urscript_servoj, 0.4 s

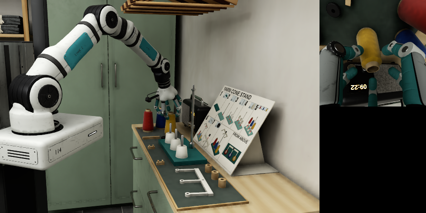R joints -74 44 78 0 36 -8, 266 706 122, 11 36 -93, 11 92 37, 66, tips 0 -41 147, 39 -13 147, 24 33 147, -24 33 147, -39 -13 146. Torso joints 661. Base. Camera 691 -740 463, -31 93 -20, 95 32 1
servoj([-1.2870, 0.7677, 1.3535, -0.0041, 0.6356, -0.1457])
rq_move(148)
set_thumb([0.000, -0.041, 0.147])
set_index([0.039, -0.013, 0.147])
set_middle([0.024, 0.033, 0.147])
set_ring([-0.024, 0.033, 0.147])
set_little([-0.039, -0.013, 0.146])
set_torso([0.661])
set_base([0.000, 0.000, 0.0000])

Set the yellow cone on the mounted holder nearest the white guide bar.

servoj([-1.2866, 0.8007, 1.3651, -0.0041, 0.5890, -0.1460])
rq_move(188)
set_thumb([0.000, -0.029, 0.147])
set_index([0.025, -0.009, 0.147])
set_middle([0.016, 0.022, 0.147])
set_ring([-0.016, 0.022, 0.147])
set_little([-0.026, -0.009, 0.147])
